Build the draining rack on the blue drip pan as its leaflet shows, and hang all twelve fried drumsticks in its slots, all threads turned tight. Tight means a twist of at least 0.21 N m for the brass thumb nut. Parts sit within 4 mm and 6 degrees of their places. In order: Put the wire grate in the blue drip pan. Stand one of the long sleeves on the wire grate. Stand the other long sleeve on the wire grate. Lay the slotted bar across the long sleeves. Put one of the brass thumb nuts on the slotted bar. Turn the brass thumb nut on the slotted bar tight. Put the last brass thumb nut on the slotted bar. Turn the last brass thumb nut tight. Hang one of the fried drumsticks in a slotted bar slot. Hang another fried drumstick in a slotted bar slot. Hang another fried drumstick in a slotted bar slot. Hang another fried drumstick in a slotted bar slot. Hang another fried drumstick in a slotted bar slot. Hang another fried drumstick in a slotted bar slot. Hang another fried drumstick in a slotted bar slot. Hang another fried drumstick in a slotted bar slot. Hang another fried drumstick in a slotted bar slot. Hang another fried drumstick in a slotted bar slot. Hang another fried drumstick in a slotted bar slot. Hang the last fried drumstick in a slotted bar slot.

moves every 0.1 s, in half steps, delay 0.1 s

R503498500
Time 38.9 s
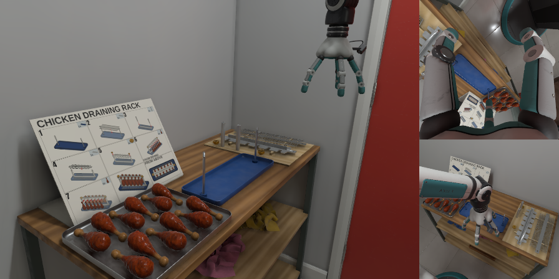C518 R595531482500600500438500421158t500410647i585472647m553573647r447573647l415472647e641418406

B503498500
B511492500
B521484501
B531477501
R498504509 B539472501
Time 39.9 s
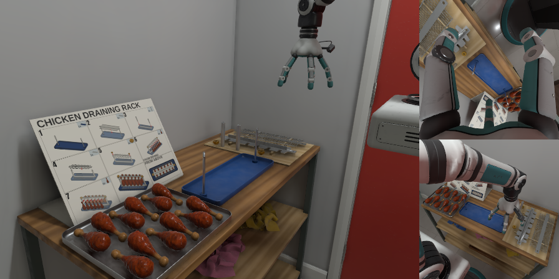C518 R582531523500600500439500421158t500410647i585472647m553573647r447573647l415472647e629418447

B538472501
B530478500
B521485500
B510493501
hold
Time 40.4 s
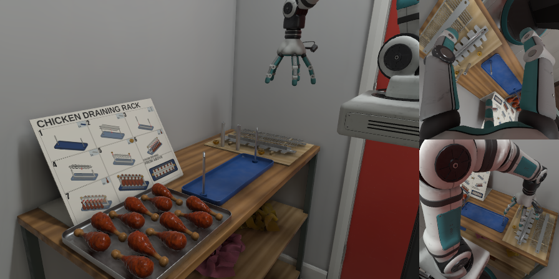C518 R577531540500600500439500421158t500410647i585472647m553573647r447573647l415472647e624418464

hold
hold
hold
hold
hold
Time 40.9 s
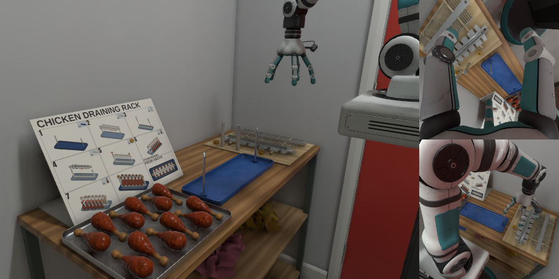C518 R577531539500600500439500421158t500410647i585472647m553573647r447573647l415472647e624418464

hold
hold
Ri502499499l498499499
Ri510497495l490497495
Ri519494489l481494489
Ri518494489l482494489
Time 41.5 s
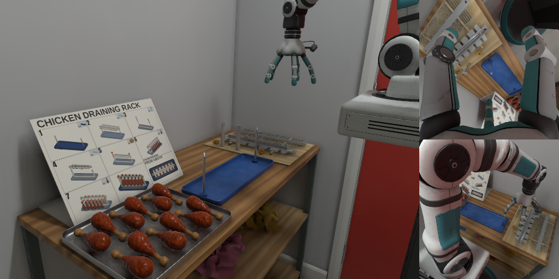C518 R577531539500600500439500421158t500410647i594470643m553573647r447573647l406469643e624418464

Ri516495489l484495489
Ri512496490l488496490
hold
hold
R502500501500502500500
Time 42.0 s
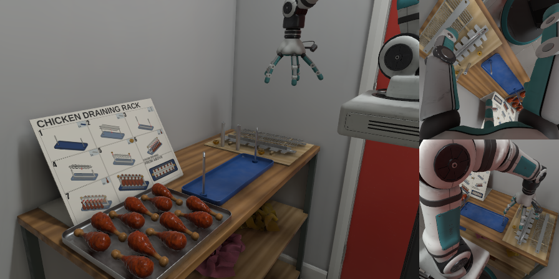C518 R577531539500600500439500421158t500410647i612464629m553573647r447573647l388464629e624418464

R501506508500512500500t500504500m498497500r502497500
R501516518500526500500t500507500m496494500r504494500
R500526530500544500500t500510500m494492500r506492500
R498532539500556500500t500505500m500499500r500499500
R500536543500562500500t500507502i499500501m496495502r504495502l501500501
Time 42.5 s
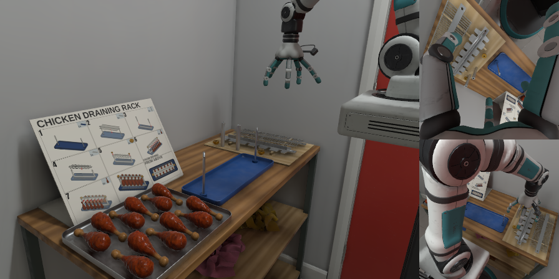C518 R577536545500600500418500443146t500419647i612463629m548566647r452566647l388463629e620420471

R502538544502564501500t500498500i501500500m499499500r501499500l499500500
R502538544502566501500t500501499
R499538544500566500500t500501499m499499499r501499499
R499540544500566500500t500501500i499500501m500501500r500501500l501500501
R499540544502566501500t500509501i497501503m495493501r505493501l503501503
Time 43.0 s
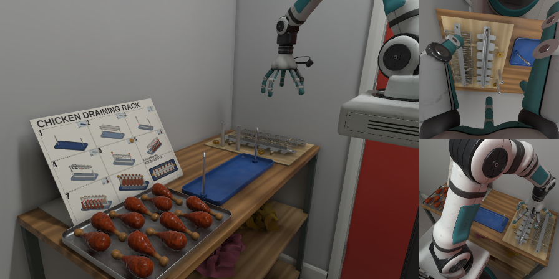C518 R576547558500600499400500503142t500421647i614463629m546564647r454564647l386463629e614426485

R499540544503566500500t500500499i499500501m500500499r500500499l501500501
R499540544501566498500t500501500m500499500r500499500
R501542546500566500500t500508501i498501501m496494501r504495501l502501501
R501542546502566501500t500499500i501500499m501501500r499501500l499500499
R501542546502566501500m501501499r499501499
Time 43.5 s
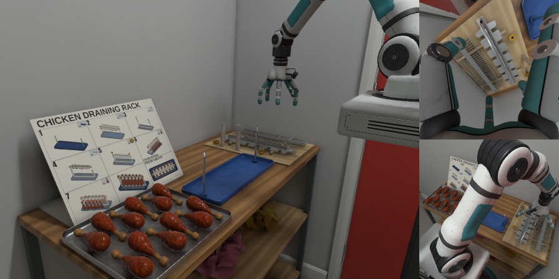C518 R575561572500600500425500567132t500427648i611464630m543560648r456560648l389464630e610434498

R499544544502566501500i502499498
R498546546502566501500
R500548547500566500500
R501554548500566500500
R500562550503566500500
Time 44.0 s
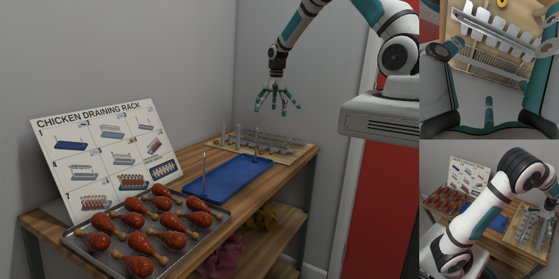C518 R575573584500600499474501596139t500423647i613463629m546562647r454563647l387463629e606447512

R500566553503566500500
R501564556502566501500
R504544551502566501500
R508524543502564501500
R508524536502560501500
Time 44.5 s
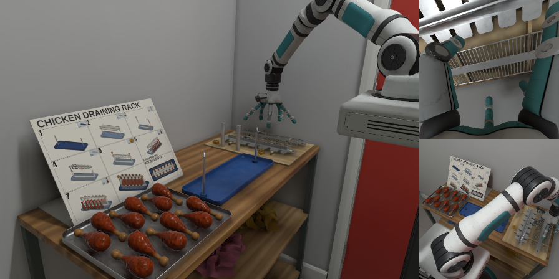C518 R575588599500600500536500593139t500423647i613463629m546563647r454563647l387463629e604463523

R508534529500552500500
R507542518501532498500
R504542505503512500500
R501524498
R500506497
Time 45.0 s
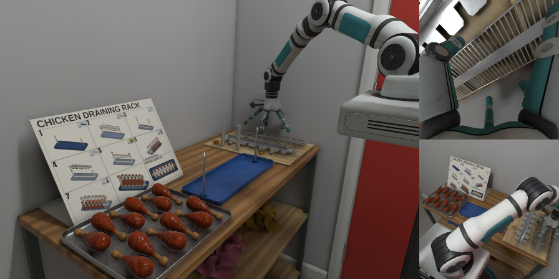C518 R576598603500600500559500581139t500423647i613463629m546563647r454563647l387463629e604472528

hold
hold
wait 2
R502496497
R502494497
hold
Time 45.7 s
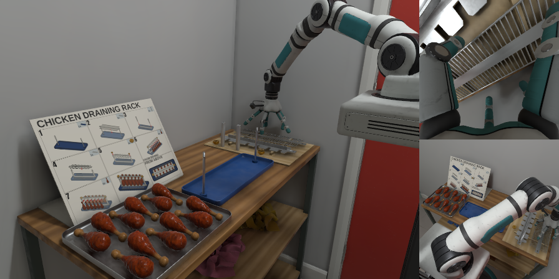C518 R576597603500600500558500581139t500423647i613463629m546563647r454563647l387463629e604471527

hold
hold
R500514497
R498528496
R500534497
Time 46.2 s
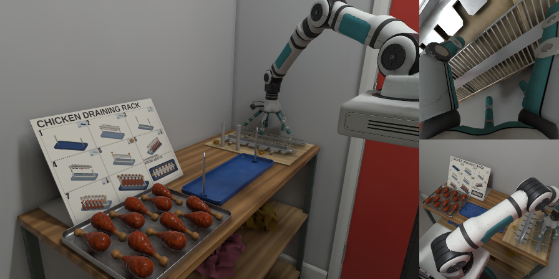C518 R576600603500600500558500581139t500423647i613463629m546563647r454563647l387463629e603473528

R500532497
R501528498
R501524498
R501512498500500500500
hold
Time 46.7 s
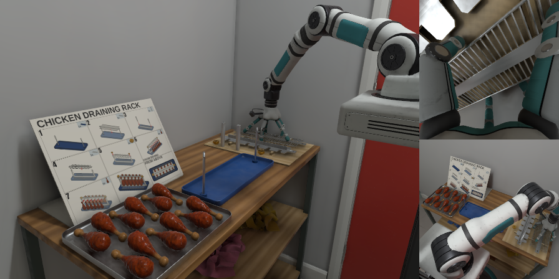C518 R576608603500600500558500581139t500423647i613463629m546563647r454563647l387463629e603479530

hold
Rt500509501i501500499m495494501r505494501l498499497
Rt500518503m493491502r507491502
Rt500518502m493491501r507491501l499499498
Rt500518501m494490501r506490501l502501502
hold
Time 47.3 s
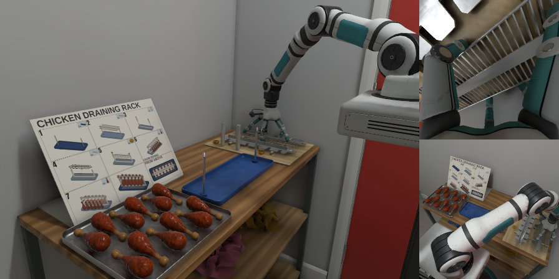C518 R576608603500600500558500581129t500430649i614463628m542560647r458560647l388464629e603479530

Rt500516501m495489501r505489501
hold
R501498498500500500500
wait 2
R500496497
R500488497
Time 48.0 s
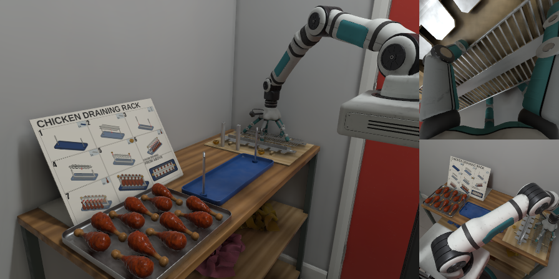C518 R576608603500600499558501581129t500430649i614463628m542560647r458560647l388464629e603479530

R501470498
R499448494
R491430476500492500500
R480420453500482500500
R473426432500474500500
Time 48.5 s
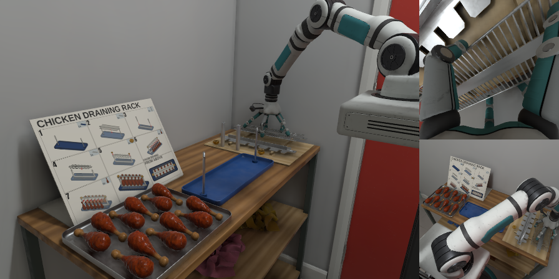C518 R575596599500600500555500584129t500430649i614463628m542560647r458560647l388464629e603466524

R467436420500470500500
R465442416500470500500
R465442416500468500500
R465444416499468502500
R464448415497468500500
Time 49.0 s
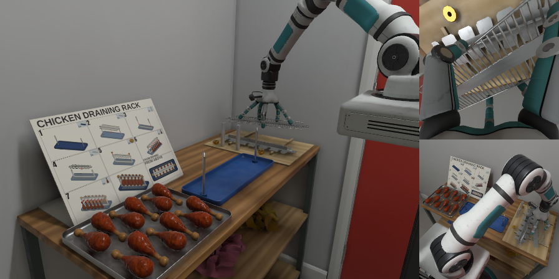C518 R566580578500600501528499596129t500430649i614463628m542560647r458560647l388464629e601447509

R462452414498468499500
R460456413500466500500
R457464410499466502500
R454470411497466500500
R452478411497464500500
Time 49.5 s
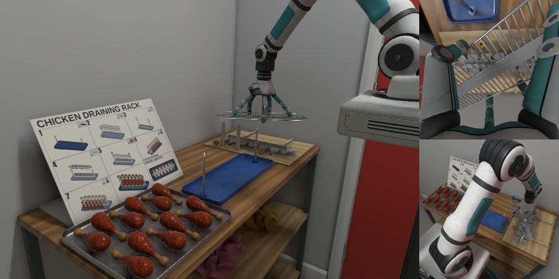C518 R554569554499600500497500600129t500430649i614463628m542560647r458560647l388464629e599435493

R452484411499464502500
R450492410499466502500
R449498412500466500500
R448500413500464500500
R448498413499464502500
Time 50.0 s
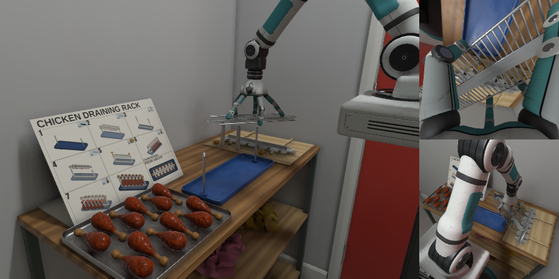C518 R539568526500600501460499592129t500430649i614463628m542560647r458560647l388464629e594432481

R448494413499464502500
R446492412499464502500
R445492414499464502500
R446492415499464502500
R447492418499466502500
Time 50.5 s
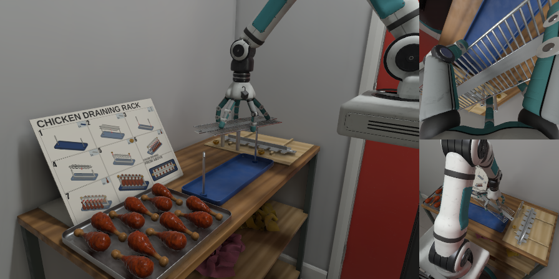C518 R525567504499600500434499575129t500430649i614463628m542560647r458560647l388464629e589431471

R449492424499468502500
R462498441499474502500
R476504462500484500500
R490504483500492500500
hold
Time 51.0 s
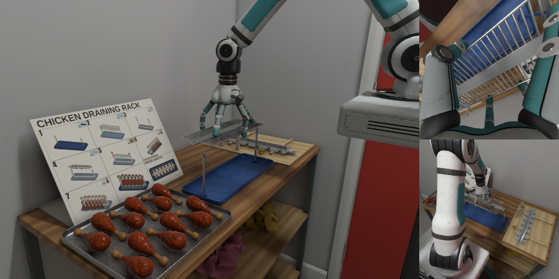C518 R514568488499600501418499557129t500430649i614463628m542560647r458560647l388464629e584433466

R504494501499500502500
hold
R506496502
R516504509
R528512516498500499500
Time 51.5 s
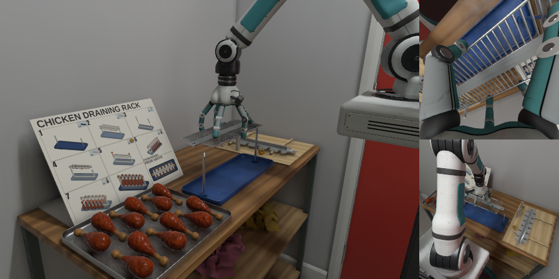C518 R514568488498600500418499557129t500430649i614463628m542560647r458560647l388464629e584433466

R536514519
R536516519498502499500
R523516512
R512516504501500498500
R504516501
